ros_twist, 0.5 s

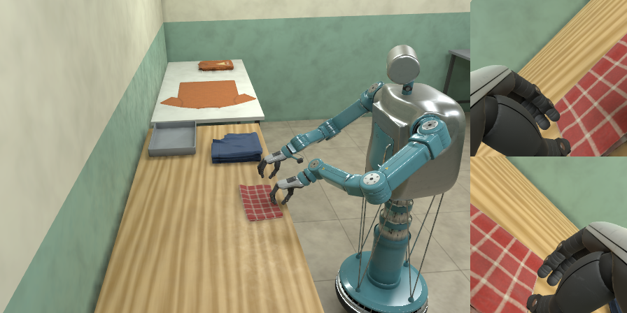R 618 -121 73, 28 0 -96, 96 0 28, 23, tips 15 28 124, 21 66 125, 4 66 125. L 597 99 73, 28 0 -96, -96 0 -28, 23, tips 15 -27 124, 21 -66 126, 4 -66 125. Base. Camera 873 1469 1018, -6 -88 -46, -100 8 -2

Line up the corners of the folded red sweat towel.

right_twist: {linear: {x: 0.004, y: 0.000, z: 0.001}, angular: {x: 0.00, y: 0.03, z: 0.00}}
right_gripper: {position: 0.023}
right_thumb: {thumb_x: 0.000, thumb_y: 0.000, thumb_z: 0.000}
right_index: {index_x: 0.000, index_y: 0.000, index_z: 0.000}
right_middle: {middle_x: 0.000, middle_y: 0.000, middle_z: 0.000}
left_twist: {linear: {x: 0.006, y: -0.001, z: 0.000}, angular: {x: -0.01, y: 0.04, z: 0.00}}
left_gripper: {position: 0.023}
left_thumb: {thumb_x: 0.000, thumb_y: 0.000, thumb_z: 0.000}
left_index: {index_x: 0.000, index_y: 0.000, index_z: 0.000}
left_middle: {middle_x: 0.000, middle_y: 0.000, middle_z: 0.000}
cmd_vel: {linear: {x: 0.000, y: 0.000}, angular: {z: 0.000}}
